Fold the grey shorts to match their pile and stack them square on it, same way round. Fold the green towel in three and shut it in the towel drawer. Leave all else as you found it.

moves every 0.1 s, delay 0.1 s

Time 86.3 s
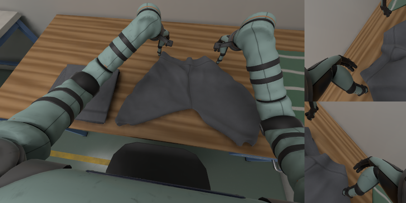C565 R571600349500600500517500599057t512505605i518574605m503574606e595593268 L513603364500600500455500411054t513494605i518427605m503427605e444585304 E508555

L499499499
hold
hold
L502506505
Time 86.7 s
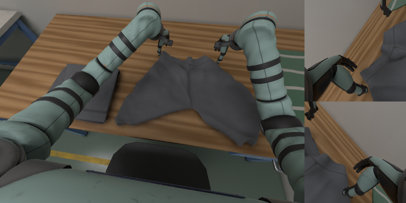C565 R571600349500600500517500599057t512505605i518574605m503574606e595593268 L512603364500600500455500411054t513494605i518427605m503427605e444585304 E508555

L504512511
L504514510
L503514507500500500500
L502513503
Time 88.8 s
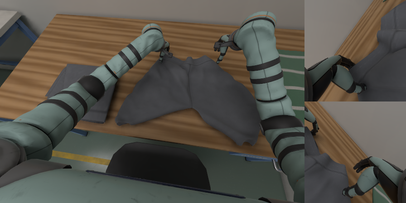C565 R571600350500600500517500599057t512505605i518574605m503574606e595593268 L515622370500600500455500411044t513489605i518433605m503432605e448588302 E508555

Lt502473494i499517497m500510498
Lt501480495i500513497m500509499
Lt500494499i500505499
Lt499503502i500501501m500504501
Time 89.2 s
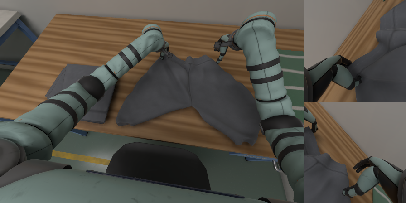C565 R571601350500600500517500599057t512505605i518574605m503574606e595593268 L515622369500600500455500411008t514466600i517449603m503442603e448588302 E508555

Lt499506503i500499501
Lt499506502i500499501
Lt499507502i500497501m500498501
Lt499511502i500492501m500495501
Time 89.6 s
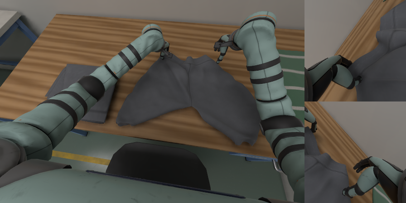C565 R571600350500600500517500599057t512505605i518574605m503574606e595593268 L515622370500600500455500411009t513469602i517449604m503446604e448588302 E508555

Lt499514502i500490501m500492501
Lt499514502i500491501
Lt500513502
Lt500511501
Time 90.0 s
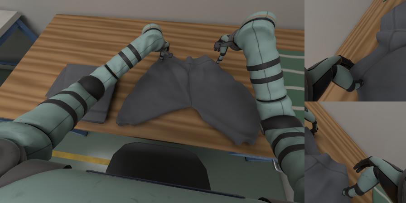C565 R571601350500600500517500599057t512505605i518574605m503574606e595593268 L515622370500600500455500411028t512479603i517438605m503438605e448588302 E508555

Lt500510501
Lt500503501i500503500m500502500
Lt501493499i500505499
L499501498t502481497i500511498m500506499
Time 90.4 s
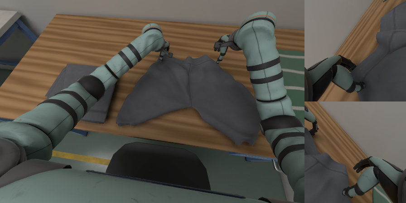C565 R571601350500600500517500599057t512505605i518574605m503574606e595593268 L515622370500600500455500411033t512484604i517439605m503438605e448588302 E508555

Lt503472492i500515496m500508498
Lt502478493
Lt501491498i500506499
Lt500500501i500501500
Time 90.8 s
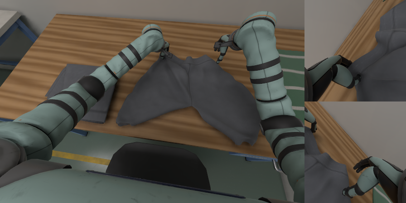C565 R571601350500600500517500599057t512505605i518574605m503574606e595593268 L515622369500600500455500411004t514465600i517450603m503446604e448588302 E508555

Lt500502501i500500501m500501500
Lt499506502i500498501m500499501
Lt499512503i500495501m500497501
Lt499513503i500494501m500496501
Lt499513503
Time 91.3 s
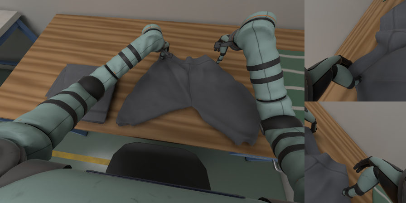C565 R571600350500600500517500599057t512505605i518574605m503574606e595593268 L515622369500600500455500411012t513470602i517446605m503444605e448588302 E508555

Lt499512502
Lt500502501i500501500m500501500
Lt501492499i500506499m500503500
Lt502484495i500511497m500505498
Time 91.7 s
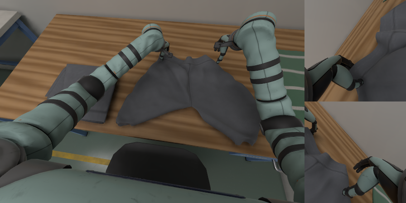C565 R571601350500600500517500599057t512505605i518574605m503574606e595593268 L515622369500600500455500411020t513476604i517443605m503443605e448588302 E508555

Lt502479493i500513496m500507498
Lt503477489i499515494m501509497
L499499499t502481491i499513495
Lt502481490i499514494m500506498
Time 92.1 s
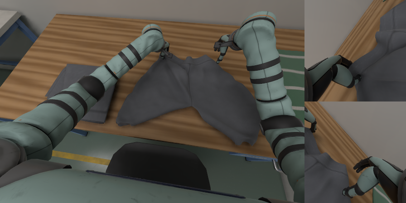C565 R571601350500600500517500599057t512505605i518574605m503574606e595593268 L515622369500600500455500411002t514464601i517450603m504449603e448588302 E508555

Lt503480490i500515494m500506498
Li500516494m500507498
Lt503479489
L499499498i500518493m500508497
Lt503478488
Li502518492
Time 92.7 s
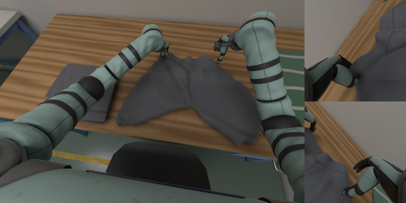C565 R571601350500600500517500599057t512505605i518574605m503574606e595593268 L515622369500600500455500411001t513464601i515450604m503450604e447588302 E508555

Lt504477488m501508497
hold
L499500499i503518492
hold
Li502519491
Lt502476487i498519491m500509496
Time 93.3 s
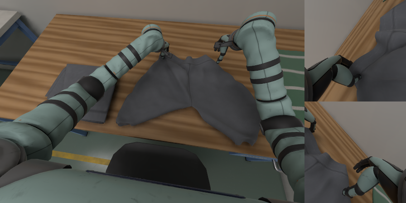C565 R571600350500600500517500599057t512505605i518574605m503574606e595593268 L515622369500600500455500411001t515464602i519451605m504451604e447588302 E508555

hold
hold
L499499499
L498494499
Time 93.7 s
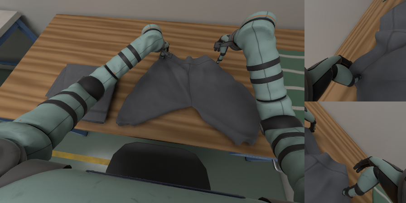C565 R571601350500600500517500599057t512505605i518574605m503574606e595593268 L515622369500600500455500411000t515464602i518450605m503451604e447588302 E508555

L498488499
L497485499i499520491
L496485499
L494486499
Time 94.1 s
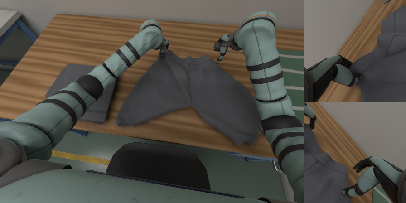C565 R571600349500600500517500599057t512505605i518574605m503574606e595593268 L514618369500600500455500411000t514463602i516450605m503452604e446587302 E508555

L493487500
L493489500
L493490500500499500500
L490490501500497501500
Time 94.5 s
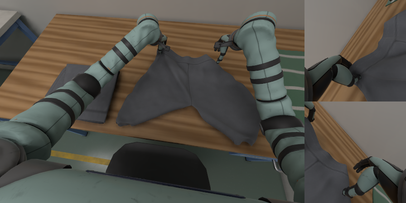C565 R571600349500600500517500599057t512505605i518574605m503574606e595593268 L511613369500600500455500411000t513463602i515450605m503452604e445586303 E508555

L488490502500494500500
L485492502500493500500
L481493503500493500500
L478492504500492500500
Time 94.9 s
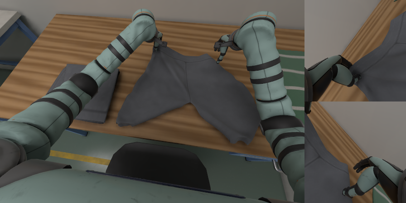C565 R571601349500600500517500599057t512505605i518574605m503574606e595593268 L507610370500600500462500408000t513464602i515450605m503452604e442586303 E508555

L476493505500492500500
L475494505500493500500
L474495505500493500500
L484496503
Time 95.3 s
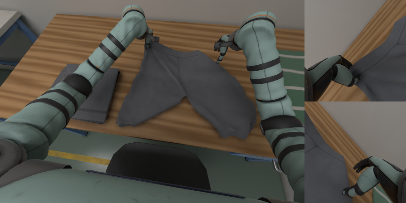C565 R571601349500600500517500599057t512505605i518574605m503574606e595593268 L495607373500600500474500403000t513464602i515450605m503452604e437586303 E508555

hold
L499498499
hold
hold
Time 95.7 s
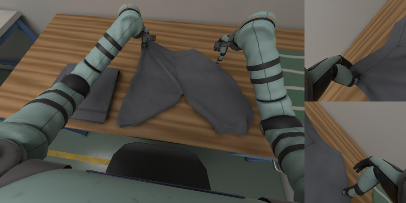C565 R571601349500600500517500599057t512505605i518574605m503574606e595593268 L492607374500600500476500403000t513464602i515450605m503452604e435586303 E508555

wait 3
R496498506500494500500
R492499513500488500500
R490499515500486500500i500499500
R490499514500486500500i499500500
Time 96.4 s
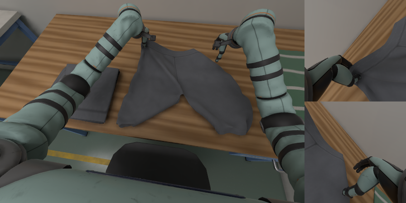C565 R570601353500600500508500600057t512505605i518574605m503574606e595592270 L492607374500600500476500403000t513464602i515450605m503452604e435586303 E508555

R491499513501486500500t501504500i500497500m500498500
R491499513501486500500t500501500i500499500m500499500
R491500513500486500500t501505500i500497500m500498500
R491500513500486500500t500499500i500501500m500500499
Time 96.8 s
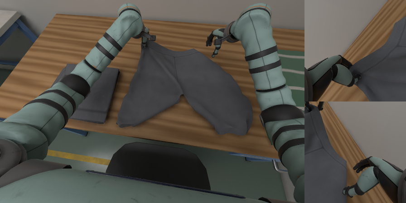C565 R566601359500600500486500599054t513506605i518573605m503573606e594588274 L492607374500600500476500403000t513464602i515450605m503452604e435586303 E508555

R491500512501486500500t500499500
R491501511501487500500i500501500m500501500
R491503511500488500500
R491505512500489500500
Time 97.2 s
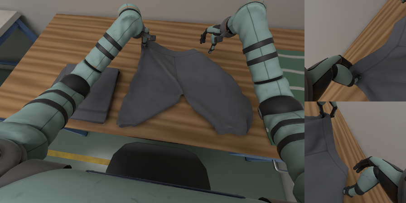C565 R563602365500600500468500595054t513506605i518573605m503572605e591584279 L492607374500600500476500403000t513464602i515450605m503452604e435586303 E508555

R490508512501489500500
R490511511501489501500
R493512508501489500500
R494511505501490500500
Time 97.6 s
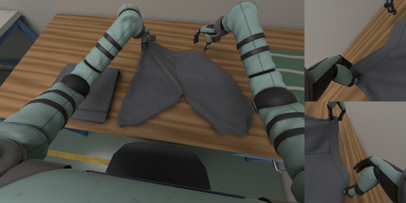C565 R558607371500600500449500586054t513506605i518573605m503573605e586581283 L492607374500600500476500403000t513463602i515450605m503452604e435586303 E508555

R497511502500494500500
R499511500
R499511499
R500511499
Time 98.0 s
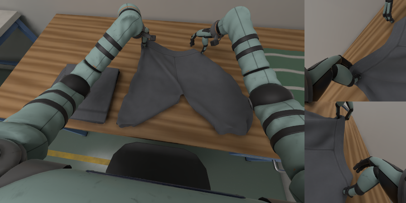C565 R557613373500600500441500581054t513506605i518573605m503573605e583580284 L492607374500600500476500403000t513463602i515450605m503452604e435586302 E508555

R500512499
R500512498
R499512498
R499511499
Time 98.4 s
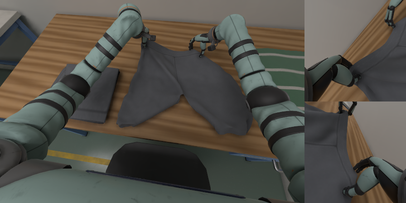C565 R557619373500600500441500581055t513506605i518573605m503573605e582582284 L492607374500600500476500403000t513463602i515450605m503452604e435586302 E508555

R500506499
hold
hold
Rt501501500
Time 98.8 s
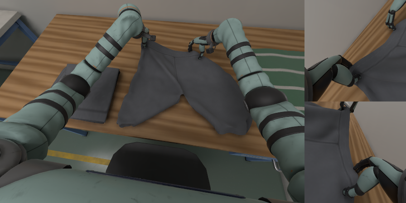C565 R557621374500600500441500581055t512505604i518573605m503573605e581583285 L492607374500600500476500403000t513463602i515450605m503452604e436586303 E508555

hold
R500500498
R500491498501502500500t501502500
R499481499501505501500
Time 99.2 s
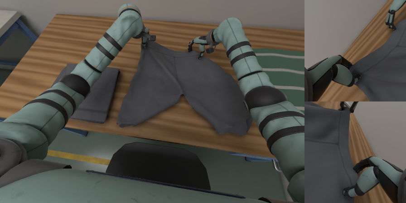C565 R557621374501600499442501581055t512505604i518573605m503573605e581582284 L492607374500600500476500403000t513463602i515450605m503452604e436586303 E508555

R497478499501506501500
R497482498500506500500
R495489498500510500500t499500500
R493494498500514500500
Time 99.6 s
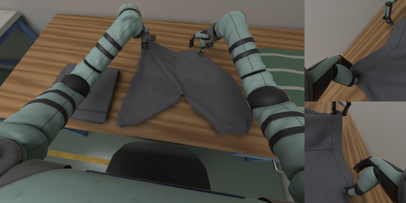C565 R555613374500600500450500587054t513506604i518573605m503573605e583582284 L492607374500600500476500403000t513463602i515450605m503452604e435586303 E508555

R491497497500515500500
R489498497500515500500
R489498496500516500500
R489497496500516500500
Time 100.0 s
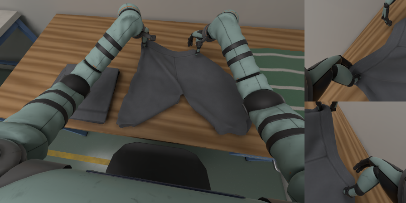C565 R551613373500600500471500596054t512506604i518573605m503573605e581584283 L492607374500600500476500403000t513463602i515450605m503452604e435586302 E508555

R491497497500516500500
R493499498500514500500
R495501498500509500500
R497504498500504500500
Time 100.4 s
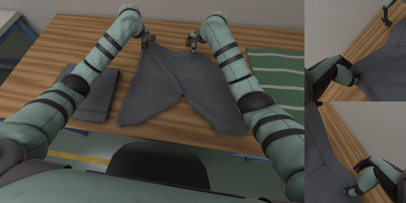C565 R548613372500600500494500600054t512506604i518573605m503573605e577587282 L492607374500600500476500403000t513463602i515450605m503452604e435586303 E508555

R499509499500502499500
R499514499
R499516499501501500500
R500516499
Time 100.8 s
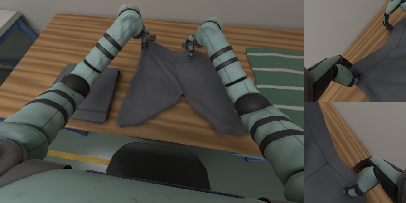C565 R547618372500600500497500600054t512506604i518573605m503573605e576588282 L492607374500600500476500403000t513463602i515450605m503452604e435586303 E508555

R500509498500501500500
R500502498
Rt501499500
hold
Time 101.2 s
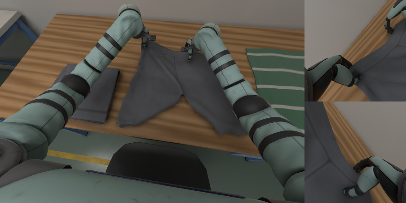C565 R547622372500600500498500600054t512506604i518573605m503573605e575590281 L492607374500600500476500403000t513463602i515450605m503452604e435586303 E508555

Rt501502500i500497500m500497500
Rt501510500i500494500
Rt502521498i500487499m500493499
Rt502528495i499483498m500491499
Rt502522495m500491499
Rt501511498i500492499m500492500
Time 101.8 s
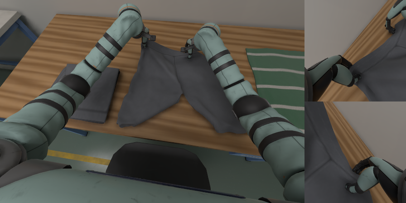C565 R547622372500600500498500600031t513521603i518562605m503567604e575590281 L492607374500600500476500403000t513463602i515450605m503452604e436586303 E508555

Rt500501501
Rt499497501i500499500
Rt499492502i500504501m500501501
Rt499486502i500509501m500505501
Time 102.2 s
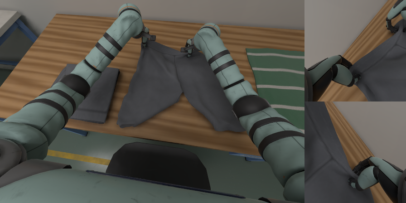C565 R547622372500600500498500600016t514529602i517555604m504560604e575590281 L492607374500600500476500403000t513463602i515450605m503452604e436586303 E508555

Rt499485502i500510501
Rt500487502i500509501m500506501
Rt500489501
Rt500491501i501504501
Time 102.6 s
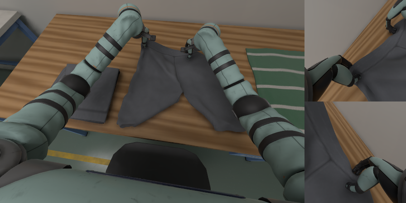C565 R547622373500600500498500600035t513517604i517565605m504564605e575589281 L492607374500600500476500403000t513463602i515450605m503452604e436586303 E508555

Rm500502500
R500501498t500502500i501500500m500501500
Rt501514498i500492499m500496499
Rt502526494i499485497m500492498
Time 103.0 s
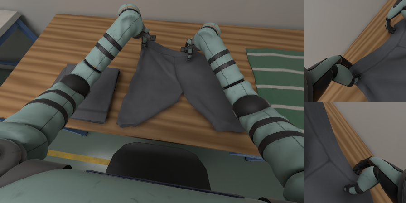C565 R547622373500600500498500600043t513511605i518568606m504567605e575589281 L492607374500600500476500403000t513463602i515450605m503452604e436586303 E508555

R500501499t503534489i499479495m500488497
Rt502527490i499482495m500489498
Rt501514495i500490497m500492499
Rt500504499i500495499m500496500
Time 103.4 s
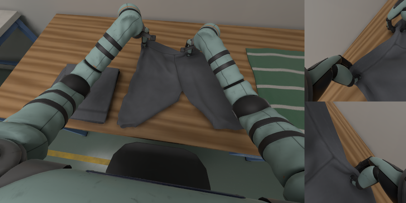C565 R547622372500600500498500600003t514538599i517552603m504556603e575590281 L492607374500600500476500403000t513463602i515450605m503452604e436586303 E508555

R500499498t500500501i500497500m500498501
Rt500499501i500497500
Rt499498502i500498500
Rt500500501i500497500m500498500
Rt501509497i500492498m500495499
Rt502515493i500488496m500493498
